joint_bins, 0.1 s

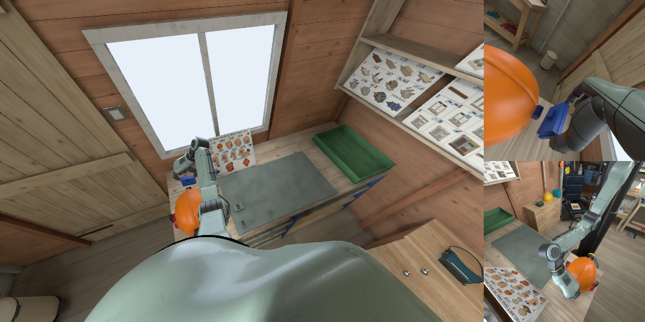R joints 19 33 67 37 -93 -86, 688 -83 240, 8 -3 -100, 36 93 0, 50, tips 19 9 149, 20 104 150, 8 54 76, -14 52 68. Torso joints 834. Base. Head -36 52. Camera 92 -44 1027, 50 -36 -78, -59 -81 0

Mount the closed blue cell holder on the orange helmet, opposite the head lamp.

127 129 126 129 125 124 78 128 128 128 128 128 128 128 128 128 128 128 128 128 128 128 128 128 128
